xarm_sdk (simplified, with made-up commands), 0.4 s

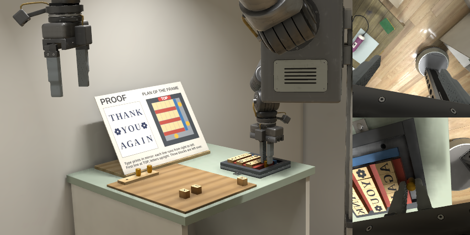R 196 -467 47, 1 -1 -100, -85 53 -1, 16. L 461 469 456, 0 0 -100, 0 -100 0, 110. Camera -31 1496 621, 26 -94 -21, -97 -26 -4
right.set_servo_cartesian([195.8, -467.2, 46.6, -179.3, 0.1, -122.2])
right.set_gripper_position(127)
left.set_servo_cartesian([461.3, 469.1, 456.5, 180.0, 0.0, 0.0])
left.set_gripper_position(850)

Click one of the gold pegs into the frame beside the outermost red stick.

right.set_servo_cartesian([196.3, -468.1, 39.7, -179.3, 0.0, -122.2])
right.set_gripper_position(0)
left.set_servo_cartesian([461.3, 469.2, 456.4, 180.0, 0.0, 0.0])
